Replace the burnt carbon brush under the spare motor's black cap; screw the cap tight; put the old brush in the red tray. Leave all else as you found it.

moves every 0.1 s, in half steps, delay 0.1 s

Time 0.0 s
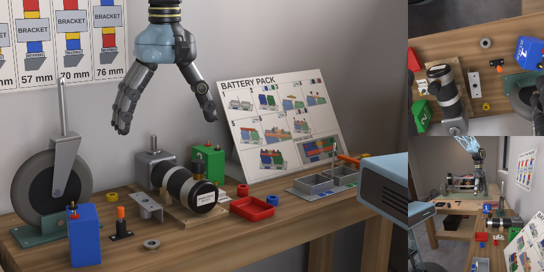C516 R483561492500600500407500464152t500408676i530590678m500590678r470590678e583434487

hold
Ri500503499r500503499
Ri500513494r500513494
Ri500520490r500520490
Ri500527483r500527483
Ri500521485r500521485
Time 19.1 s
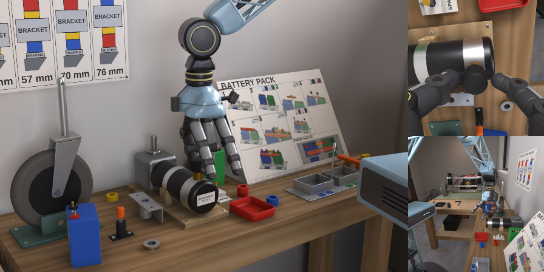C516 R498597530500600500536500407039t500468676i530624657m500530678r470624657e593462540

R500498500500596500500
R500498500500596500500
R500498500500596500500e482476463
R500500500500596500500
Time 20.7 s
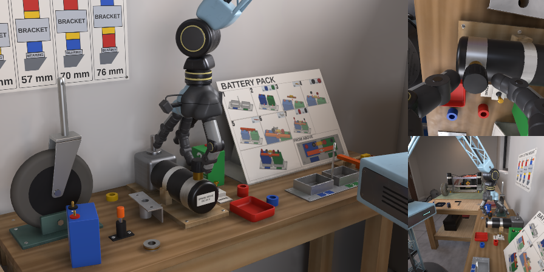C516 R498597531500600500447500585039t500468676i530624657m500530678r470625657e575445504

R503500499500600500500
R501500498500600500500
R500500500500600500500
R500498500500602500500
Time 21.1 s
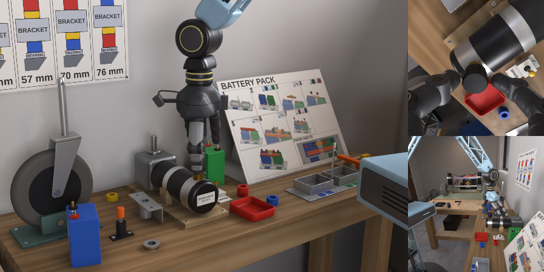C516 R498597531500600500520500598039t500468676i530624657m500530678r470625657e571444496

R501498498500602500500
R501500498501600498500
R500500500501600498500
R500500500500602500500
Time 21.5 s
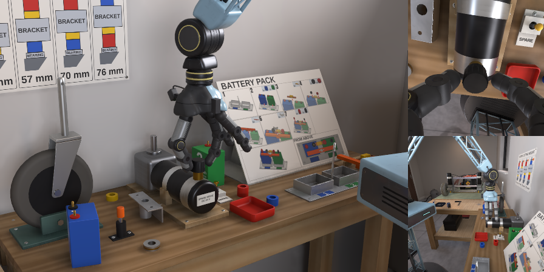C516 R498597530500600500582500557039t500468676i530624657m500530678r470625657e566444488

R503500499500600500500t500501500m500499500
R503500499500586500500t500504500m500495500
R500500500500568500500t500505500e486504480
R500500500500540500500t500505500m500495500
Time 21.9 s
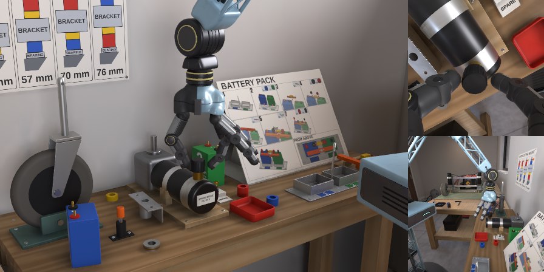C516 R498597530500600500599500488037t500469676i530624657m500529678r470625657e562445480

R500500500500514500500t500505500m500495500
R500500500501502498500t500501500m500498500
Rt500508497i500497503m500487495r500497503
Rt500517494i500495505m500475490r500494505
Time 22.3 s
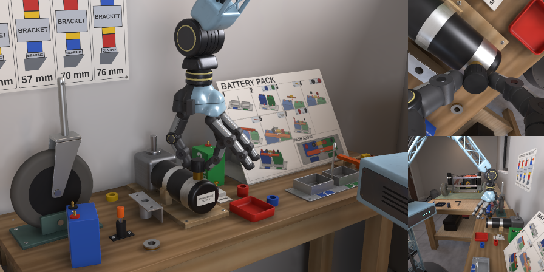C516 R498597530500600500595500470029t500472676i530624657m500525678r470625657e560445478

R502500501500498500500t500521492i500493506m500469486r500493506
R502498501500480500500t500521492i500492506m500469486r500492506
R502498501500456500500t500522492i500492506m500468486r500492506
R502498501499430502500i500492506m500469486r500492506
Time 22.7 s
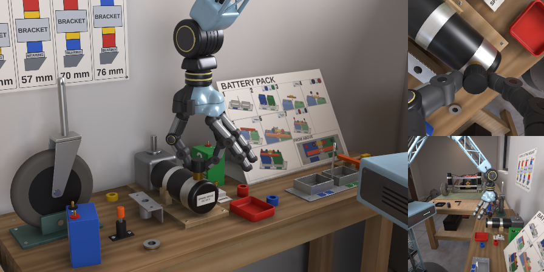C516 R498597530500600500597500476025t500473675i530617663m500522677r470617663e561445478

R502498501499412502500i500492505r500492505
R501498503500404500500t500521492i500492505r500492505
R499498502500402500500i500492505m500470487r500492505
R499498502500402500500i500492505r500492505
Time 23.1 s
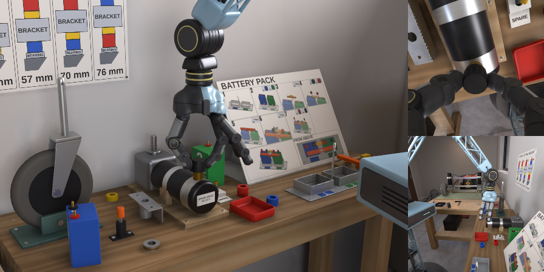C516 R498597530500600500594500535025t500474675i530607670m500522677r470607670e564444485

R500498500500402500500i500492504r500492504
R500498500500402500500e526500543
R499498502499402502500t500520492i500496502m500471487r500496502
R499498502499402502500i500496501r500497501
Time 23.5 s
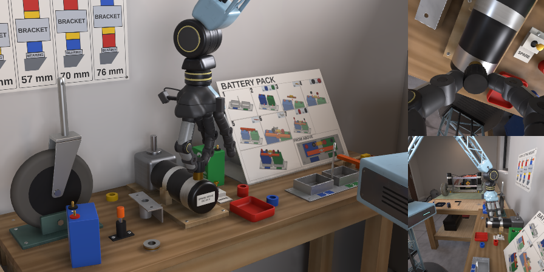C516 R498597531501600500537499593025t500474675i530598675m500523677r470598675e570444495

R500498500500402500500
R500498500500402500500
R500498500498402499500
R500496500498402499500
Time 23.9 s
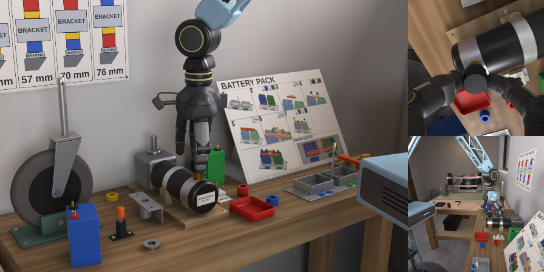C516 R498597531500600501474499597025t500474675i530594676m500523677r470595676e573445501

R500496500500402500500
R500496500499402502500
R500496500500404500500
R500498500500404500500
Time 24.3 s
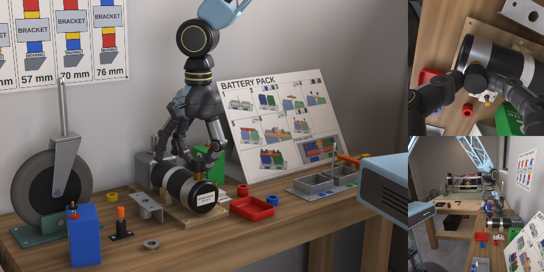C516 R498597531500600500416500554025t500474675i530594676m500523677r470595676e577446509

R501496498498402499500
R501496498498402499500e524516548
R501498498500402500500
R501496498500402500500
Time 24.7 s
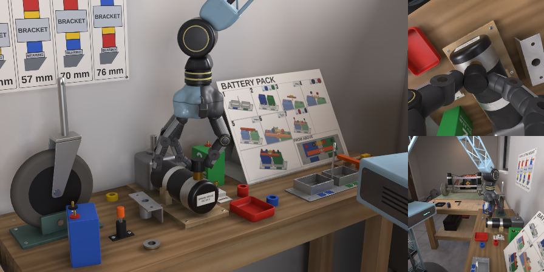C516 R497597530500600500401500484025t500474675i530594676m500523677r470595676e582449518

R501496498500402500500
R501496498500402500500
R503496499500402500500
R503496499500404500500e525528546
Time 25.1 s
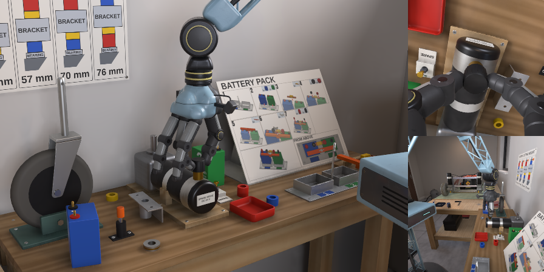C516 R498597530500600500445500416025t500474675i530594676m500522677r470595676e587454529

R503496499500406500500
R503496499500406500500
R503496499501406498500
R503496499500406500500
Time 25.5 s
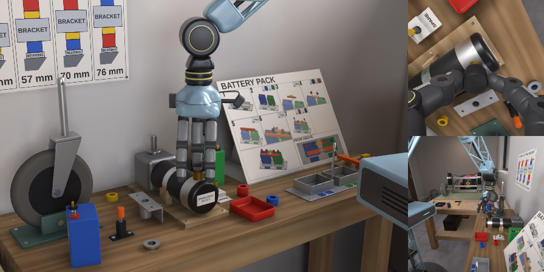C516 R498596530500600500513500401025t500474675i530594676m500523677r470595676e592461538

R503496499500408500500e522534543
R503496499500408500500
R502496501500408500500
R502496501500408500500
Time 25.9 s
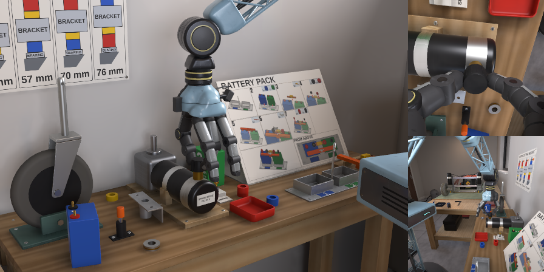C516 R498596530500600500568500426025t500474675i530594676m500522677r470595676e595467546

R502496501502414501500
R502496501502428501500e515530527
R503494499500446500500
R500496500500472500500
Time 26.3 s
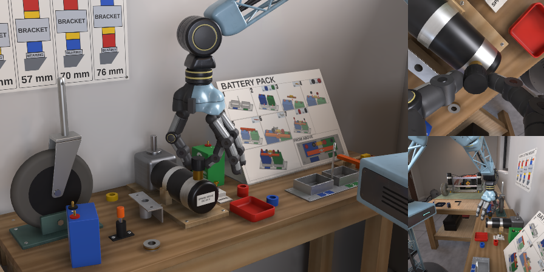C516 R498596530500600500598500480025t500474675i530594676m500523677r470595676e598474552

R500492500
hold
hold
Rm500469487
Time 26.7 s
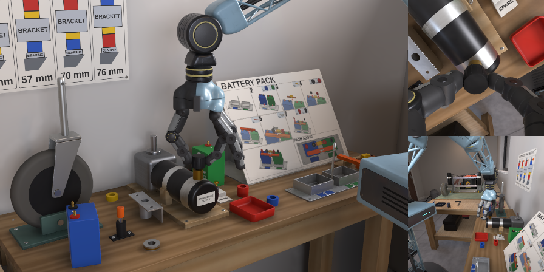C516 R498595530500600500600500493025t500474675i530594676m500523677r470595676e599475553

hold
R501490498498504499500
R501466498498510499500
R495450481500518500500
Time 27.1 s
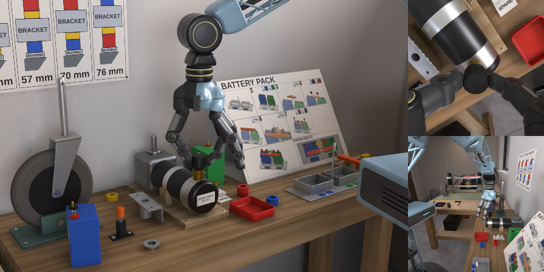C516 R498593530500600500600500490025t500474675i530594676m500523678r470595676e600473552

R484462438500528500500
R474486402500534500500
R470508385500536500500
R472532395500536500500t500520493m500470487e428490459
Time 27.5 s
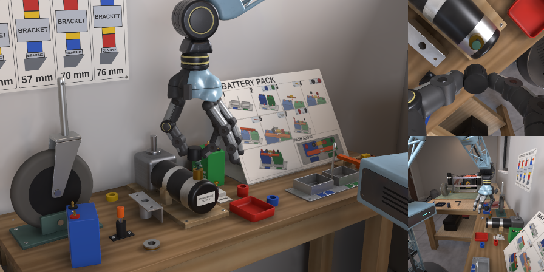C516 R495587519500600500596500473025t500474675i530594676m500523678r470595676e595467546

R480570424500538500500e426512475
R489602457500540500500e430530488
R496618483499536502500
R500616496499526502500
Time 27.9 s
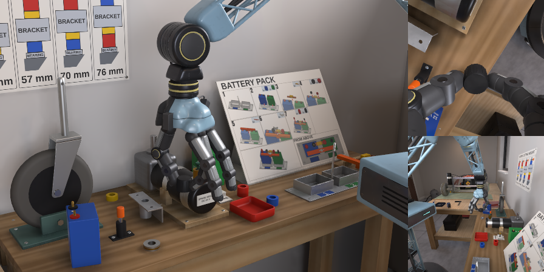C516 R491600502501600501584500446025t500474675i530594676m500523678r470595676e579468539

R502600501499514502500
R502578501t500512496m500482493
R502550501500500500500t500502499m500497499
R502526501t500499500m500501500
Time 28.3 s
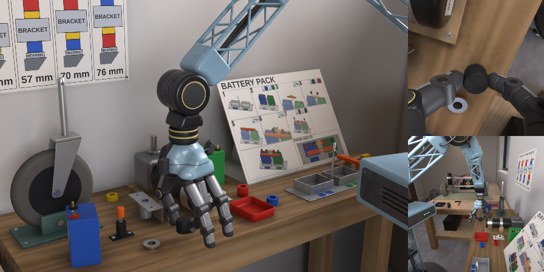C516 R490624501500600500577500436026t500474675i530594676m500523678r470595676e568479540

hold
Rt500499500
R499500502t500499500m500500499
Rt500496500i500504498m500504500r500504498
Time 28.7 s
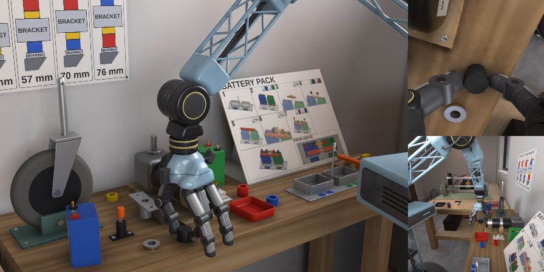C516 R491626501500600500577500436030t500472675i530594676m500525678r470595676e567479540

Rt500493500i500516492m500507500r500514492
R500494500i500520489r500520489
R500474500t500497500i500516490r500518489e514490503
R502450501i500515489m500501500r500513491
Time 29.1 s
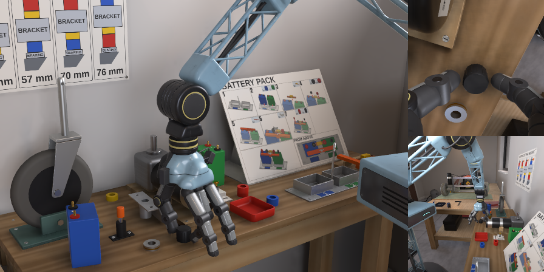C516 R490625501500600500577500436042t500466676i530610668m500531678r470611667e568479540

R502424501498504499500i500510493r500510492
R501404498498508499500i500507495
R500392500499510497500i500504497r500505496
R500392504497512497500t500501500m500498500e548452487
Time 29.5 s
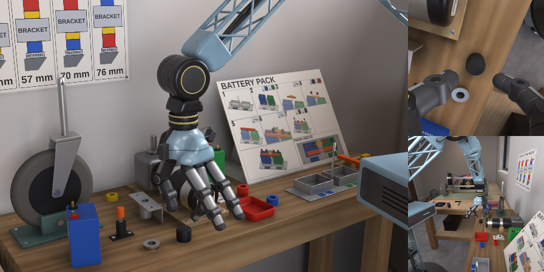C516 R491607501500600500575500433043t500466676i530623659m500532678r470623659e577468537

R505400526497516497500t500504500m500496500e555462496
R512414552497518497500m500496500
R520446581497518497500t500504500m500496500
R524478597495516496500t500504500m500496500
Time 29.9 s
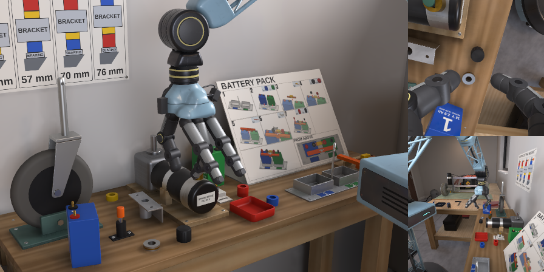C516 R492589506502600498567497426037t500468675i530625657m500529678r470625657e586462537

R525498602497514497500t500502500m500496499r500499501
R523506589499512497500t500509498i500497503m500486496r500495504
R516514558498508499500t500502500i500500499m500500501r500500499
R507522531500504500500t500505499i500499501m500494499r500499501
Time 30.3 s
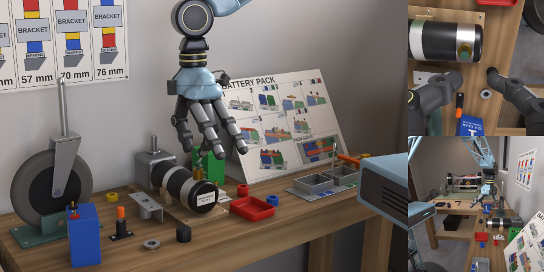C516 R497587526503600495559494420026t500473675i530624658m500522677r470623658e595463542

R501516513t500498501i500502498m500506502r500503497
hold
hold
Ri500503497
